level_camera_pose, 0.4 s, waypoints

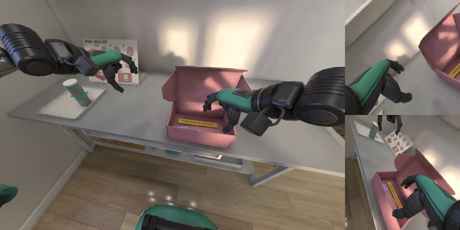R 131 277 242, -9 98 17, -46 -19 87, 73, tips 15 2 125, 23 90 125, 6 90 125, -10 41 66, -21 39 60. L -165 206 366, 14 93 35, -43 38 -82, 69, tips 15 -6 125, 24 -90 126, 7 -90 125, -10 -40 65, -21 -39 59. Base. Head 10 38. Camera 1264, -2 73 68, 100 3 0
R533569311491598517454481587073t500500500i500500500m500500500r500500500l500500500 L459551341514593535457538418069t500500500i500500500m500500500r500500500l500500500 B500500500 E500500

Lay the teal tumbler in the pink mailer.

R518569310490598515447482583073i500501500m500501500 L463515361511571569488570430072t500503500r500500501l500500501 B500501501
